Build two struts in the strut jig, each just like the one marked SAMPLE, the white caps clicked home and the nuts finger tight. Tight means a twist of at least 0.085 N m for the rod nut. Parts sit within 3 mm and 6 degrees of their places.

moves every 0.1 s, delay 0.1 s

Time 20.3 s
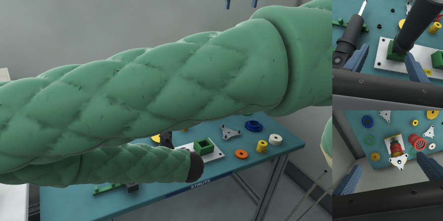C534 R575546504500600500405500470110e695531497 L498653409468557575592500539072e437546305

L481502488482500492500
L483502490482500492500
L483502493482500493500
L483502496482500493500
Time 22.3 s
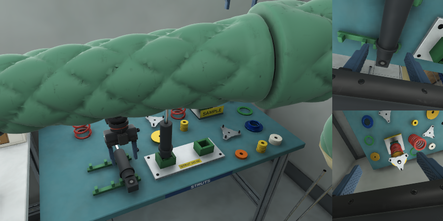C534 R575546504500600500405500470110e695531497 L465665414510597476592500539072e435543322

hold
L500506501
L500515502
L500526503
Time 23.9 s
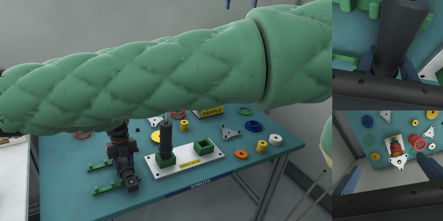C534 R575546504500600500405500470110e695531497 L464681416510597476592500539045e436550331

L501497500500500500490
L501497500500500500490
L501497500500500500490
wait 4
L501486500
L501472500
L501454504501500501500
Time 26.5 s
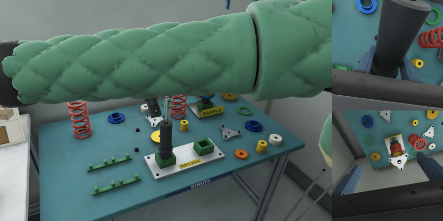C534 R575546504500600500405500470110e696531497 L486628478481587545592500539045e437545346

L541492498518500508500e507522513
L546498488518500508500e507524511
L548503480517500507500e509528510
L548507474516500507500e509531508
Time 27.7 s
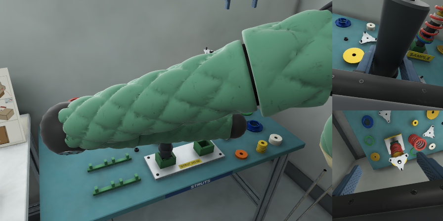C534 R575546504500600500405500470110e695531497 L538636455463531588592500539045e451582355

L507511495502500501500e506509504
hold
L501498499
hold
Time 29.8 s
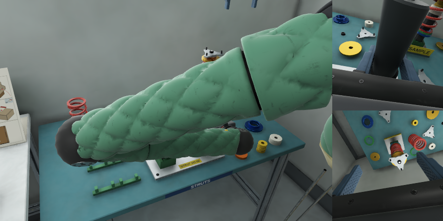C534 R575546504500600500405500470110e695531497 L542645452462526589592500539045e455590355

L502489499
L501489499
hold
hold
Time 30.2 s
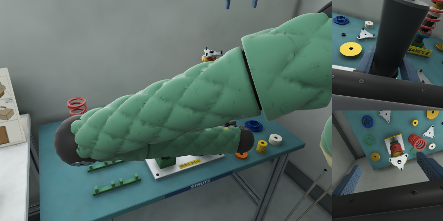C534 R575546504500600500405500470110e695531497 L542643452462526589592500539045e454589355

hold
L502496499501500501500
L502497500502500501500
L501497500502501501500
L501497500502501501500
L501498499502500501500
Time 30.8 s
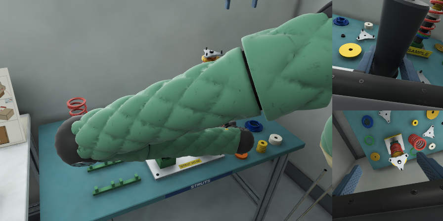C534 R575546504500600500405500470110e695531497 L542643452462524590592500539045e454590355

L502499499
L502500499e502500505
L501501499501500500500e502500504
L501502499e502501503
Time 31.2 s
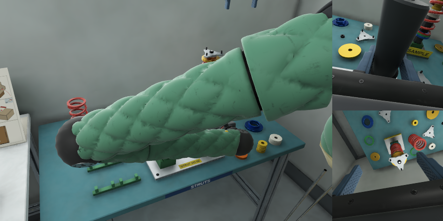C534 R575546504500600500405500470110e695531497 L543644452462523590592500539045e455590355

L501502498e501501503
L501501499
L501502499
L502502499
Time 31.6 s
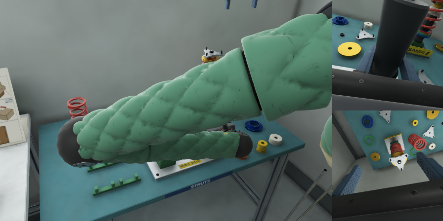C534 R575546504500600500405500470110e695531497 L542647452462522590592500539045e456591355

L502501499
L502501499
L502501499
L502502499
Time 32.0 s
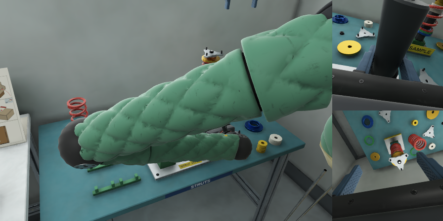C534 R575546504500600500405500470110e695531497 L542649452462522590592500539045e456592355

L501501499
L501502499
L501502499
L502502499
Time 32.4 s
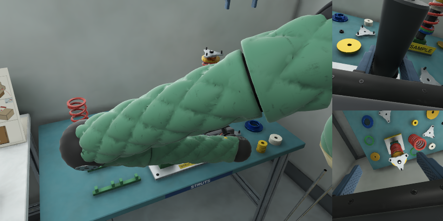C534 R575546504500600500405500470110e695531497 L542651452462522590592500539045e457593355

L502501499
L502501498e502500505
L502502498e502500505
L501501499
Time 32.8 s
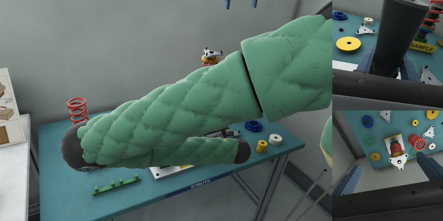C534 R575546504500600500405500470110e695531497 L542654452462522590592500539045e457594355

hold
hold
L501496499
hold
hold
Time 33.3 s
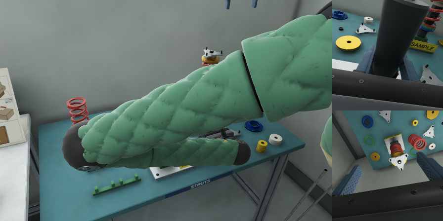C534 R575546504500600500405500470110e695531497 L542655452462522590592500539045e457594356

hold
hold
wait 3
L501498499500500500527
hold
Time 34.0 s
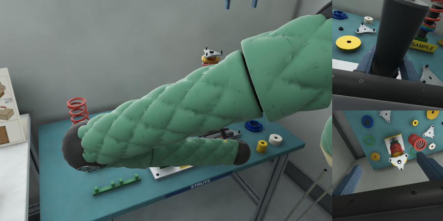C534 R575546504500600500405500470110e695531497 L542655452462522590592500539045e457594356

hold
hold
hold
hold
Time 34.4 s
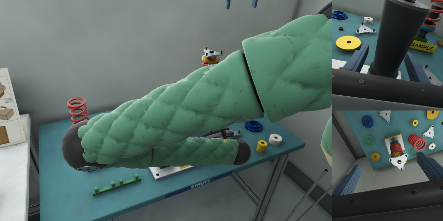C534 R575546504500600500405500470110e695531497 L542654452462522590592499539072e457594355

hold
hold
R503500498500500500470 L502498497
R506510498498501499500e506493500 L506496489
R510522497496502499500e514484499 L511494477
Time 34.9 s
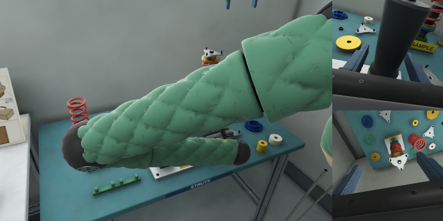C534 R576547504500600500405500470108e696530497 L543654451462522590592499539072e457594355

R516535497493502498500e520481499 L513490463e499502488
R520546496491503498500e520494498 L509486454498500500500e493498481
R522554496489504498500e517516498 L490485455494500498500e481484471
R520551496489504498500 L470480463490500496500e471459462
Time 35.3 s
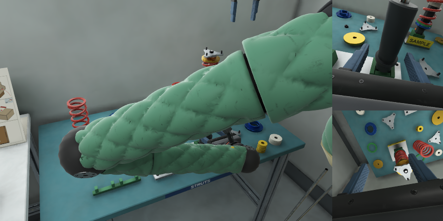C534 R582564502503599489403500474080e706527496 L546651436463525589592500539072e454592346

R520553496489504497500 L457483469488500495500e468447457
R520554496489503497500 L453483471488500495500e470441453
R521553496490503498500 L453483471488500495500e474438451
R521551495490504498500 L456482472488500495500e480438450
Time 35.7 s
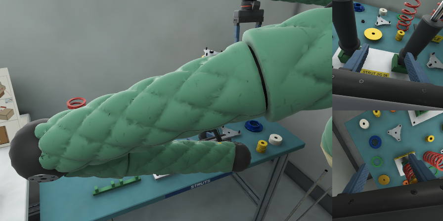C534 R589584501506597475402500478080e710537494 L530645424465540584592500539072e444574331

R522552495489504498500 L455482471488500495500e485436446
R520550496490503499500 L455483472488500495500
R520552496490503499500 L454483472488500495500
R520553496489504498500 L454482471487500495500
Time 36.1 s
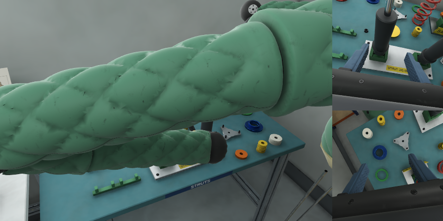C534 R597606500507592460401500483080e716550491 L511638413468556576592500539072e437548308

R520551497490504498500 L455482472488500495500
R520552497490504499500 L454482471488500494500
R520553496490504499500e501528491 L453481471487500494500
R520551496490503499500 L455481472487500495500
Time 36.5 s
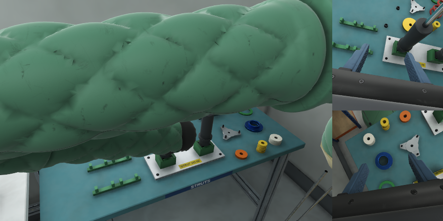C534 R605628498506584446401500489080e720563487 L491631401473572564592500539072e441523282

R519551496490503499500 L455479475487500495500
R519552496490503499500 L454477476487500495500e518462471
R515548495492503500500 L454475478487500494500e516463481
R511542494494502500500 L455473481487499494500e512464490
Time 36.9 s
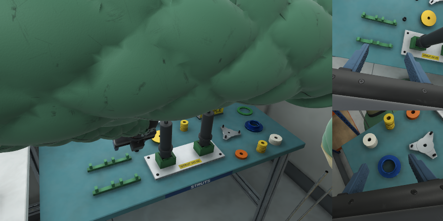C534 R612650497504575434400500494080e721574483 L471623391479584550592500539072e449504265

R507535494497501500500 L455471484487499495500e509467498
R504525494 L456469487487500495500e507474500
R502514496500500500500 L456466489487500494500e504481504
R501504498 L458464491487500494500e501489504
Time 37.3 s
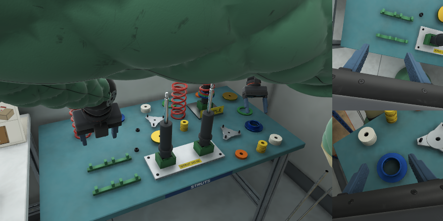C534 R615666494503571429400500496080e719581479 L452612384485593534592500539072e455488261

L459462494487500494500e497498507
L461462497487500494500e493507509
L462461499487500495500
L463461501488500495500
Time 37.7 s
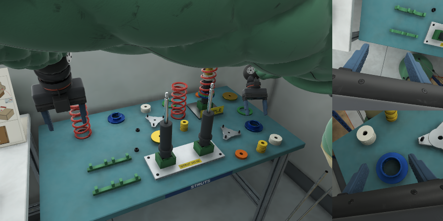C534 R615667494503571429400500496080e719582479 L432594382495599513592500539072e456485262

L470468501490500496500
L480477500493500497500
L490487499496500499500
L498494499
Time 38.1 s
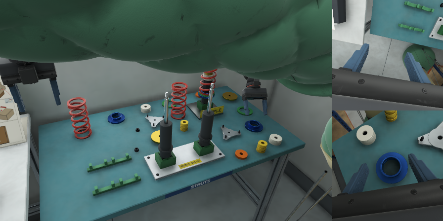C534 R615667494503571429400500496080e719582479 L421584383500600502592499539072e453487265

hold
hold
L501498499
hold
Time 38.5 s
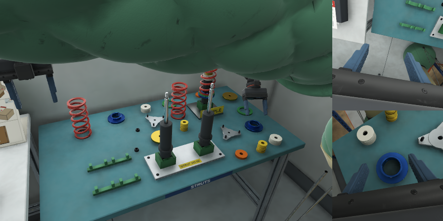C534 R615667494503571429400500496080e719582479 L420583383500600500592500539072e453487266

hold
R502498499
hold
hold
hold
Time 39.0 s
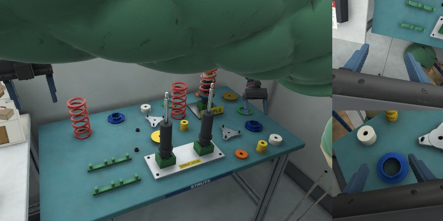C534 R615667494503571429400500496080e720582479 L420583383500600500592500539072e453487266

R500508498
R499518496
R500526493
R501526493
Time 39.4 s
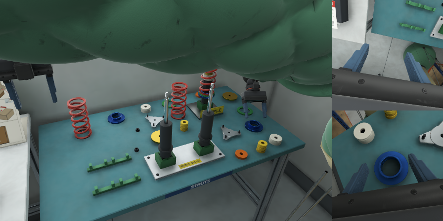C534 R615672493503571429400500496080e718584479 L420583383500600500592500539072e453487266

R501519495
R501511496
R501504498
hold
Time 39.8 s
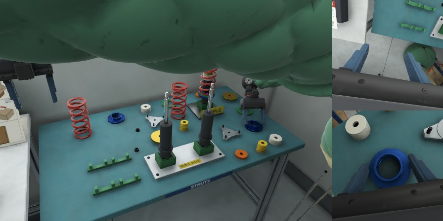C534 R615680491503571429400500496080e716588477 L420583383500600500592500539072e453487266

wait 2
R501498500500500500460
R501498500500500500460
R501499500500500500460
R501499499500500500460
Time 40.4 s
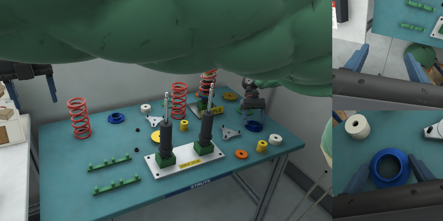C534 R615680491503571429400500496070e716588477 L420583383500600500592500539072e453487266

R501499499500500500490
R501499499500500500490
R501499499500500500490
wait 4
R500487499
R499474497
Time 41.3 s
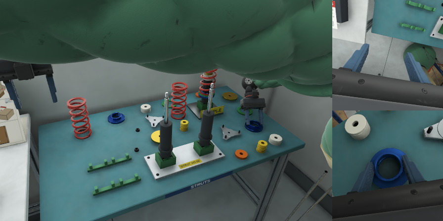C534 R615680491503570429400500496056e716588477 L420583383500600500592500539072e453487266

R494459492
R489453485e503483507
R483450479e500483508
R480452475e496487507
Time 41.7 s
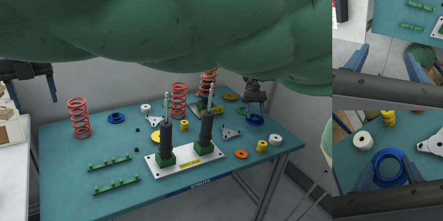C534 R611663487503571430400500496056e720581480 L420582383500600500592500539072e453487266

R478454472e493490507
R478454473
R478454473
R478453473
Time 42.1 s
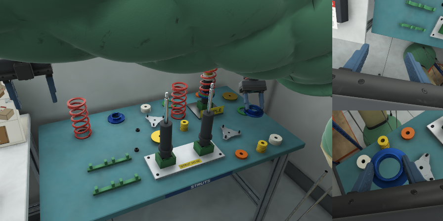C534 R603647477503571430400500496056e719577482 L420583383500600500592500539072e453487266

R479454473
R479455472
R479454473e481488509
R479454474e479486510
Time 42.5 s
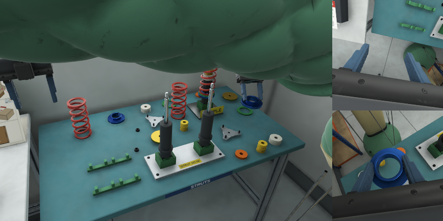C534 R593628466503571430400500496056e716573484 L420583383500600500592500539072e453487266

R477454473e476486510
R476456474
R473455474
R470456475
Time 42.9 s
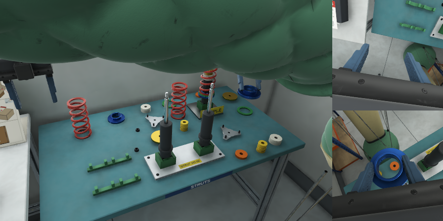C534 R583610456503571429400500496056e708567488 L420583383500600500592500539072e453487266

R467460478
R463463481e454488507
R457470485e451487506
R452476489
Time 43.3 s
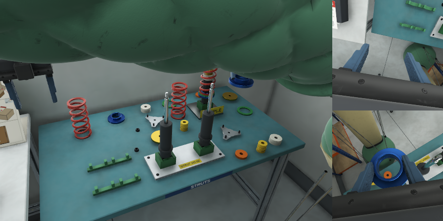C534 R566591446504571429400501496056e688560493 L420583383500600500592500539072e453487266

R451491496
R454505500
R470527501
R488545501
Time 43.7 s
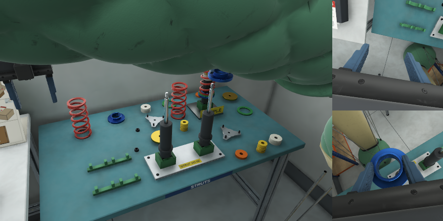C534 R548589445504570429400501495056e673559492 L420583383500600500592500539072e453487266

R500554500
R503555500e495524491
R502551499
R501544500
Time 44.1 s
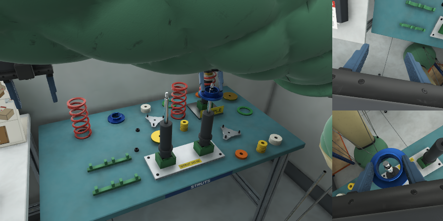C534 R545610445503570429400500496056e670569489 L420582383500600500592500539072e453487266

R500530499
R501518500
R502506499
hold
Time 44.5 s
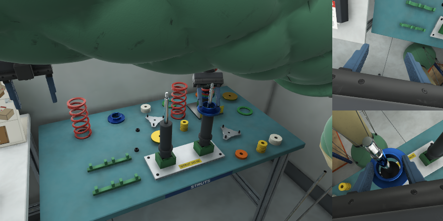C534 R544624445503570429400500496056e669576486 L420583383500600500592500539072e453487266

R502498500
hold
hold
hold
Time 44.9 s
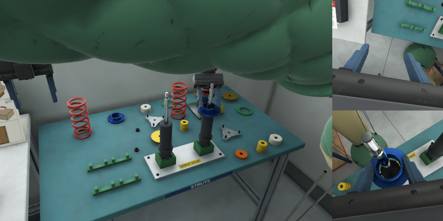C534 R545625445503571429400500496056e670576486 L420582383500600500592500539072e453487266

R501500499
R501501499
R501503499
R502503500
R502503500
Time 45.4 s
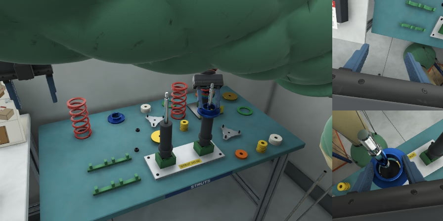C534 R544626445503571429400500496056e669576486 L420583383500600500592500539072e453487266

R501503500
R501503499
R501503499
R501503499
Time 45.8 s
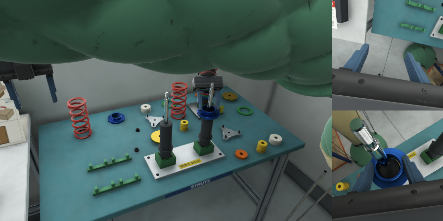C534 R545628445503571429400500496056e669577485 L420583383500600500592500539072e453487266

R501503499
R501502499
hold
hold
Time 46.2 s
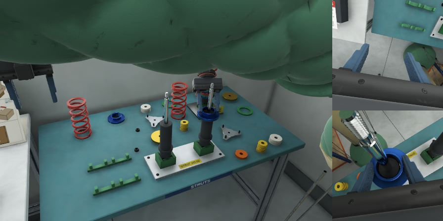C534 R544630445503571429400500496056e669578485 L420583383500600500592500539072e453487266

hold
hold
hold
R502498499
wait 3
R502508499
R501518499
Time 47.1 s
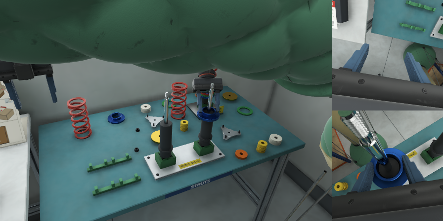C534 R545631445503571429400500496056e669579485 L420583383500600500592500539072e453487266

R501530499
R501536499
R501538499
R501535499501500501500
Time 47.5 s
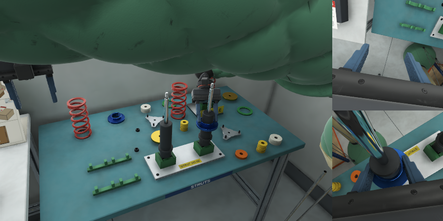C534 R545644445503570429400500496056e668584482 L420583383500600500592500539072e453487266

R502527499
R502517499
R501509499500500500500
R501505499
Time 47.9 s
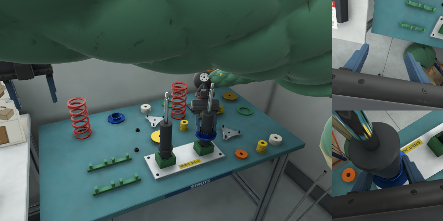C534 R545654445503571430400500496056e668589479 L420583383500600500592500539072e453487266

hold
hold
R501498499
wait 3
R501498499500500500524
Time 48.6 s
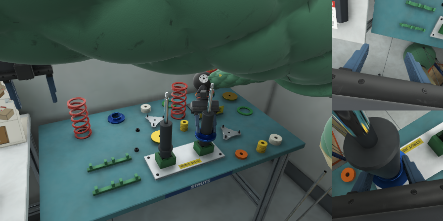C534 R545655445503571429400500496056e667590479 L420583383500600500592500539072e453487266

hold
hold
hold
R501499500
hold
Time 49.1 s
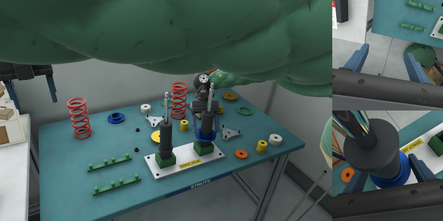C534 R545655445503571429400500495080e667590479 L420583383500600500592500539072e453487266

hold
hold
R501495510 L504504508498504499508
R501491522 L506511519496508499500
R502485536 L509520532495512498500
